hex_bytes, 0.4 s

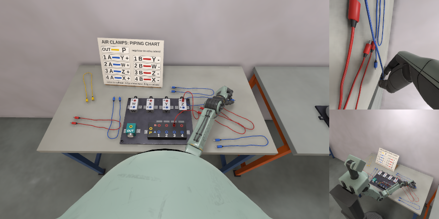R 412 727 564, 85 52 9, -9 -3 100, 1, tips 19 42 148, 22 69 150, 8 54 75, -13 52 68. Base. Head 0 56. Camera 782, 0 83 56, 100 0 0

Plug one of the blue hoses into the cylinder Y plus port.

6997F96138189D07E7FFF80682A7F28087D07E6800800800800800800800800800800800
